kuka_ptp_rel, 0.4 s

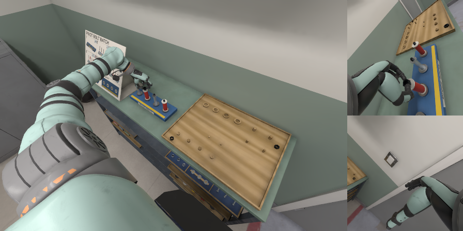R joints 103 99 -51 105 140 -117 75, 405 -350 508, 0 0 -100, 100 0 0, 81, tips 13 -10 103, 18 89 104, 3 90 105. L joints 19 76 -12 61 139 -86 -51, 430 568 95, 1 0 -100, -66 75 0, 5, tips 14 -26 90, 15 -51 91, 5 -37 53. Torso joints 279. Base. Head 40 47. Camera 97 53 582, 45 44 -77, 64 -76 -6

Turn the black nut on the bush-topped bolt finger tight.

R: PTP_REL {A1 0.07, A2 0.06, A3 0.02, A4 0.11, A5 0.09, A6 -0.06, A7 0.11}
L: PTP_REL {A1 1.20, A2 -0.51, A3 -0.20, A4 -1.39, A5 0.84, A6 -2.69, A7 -1.53}
L: GRIP(0.0)
L: SET_middle({middle_x 0.0, middle_y -0.5, middle_z -1.2})
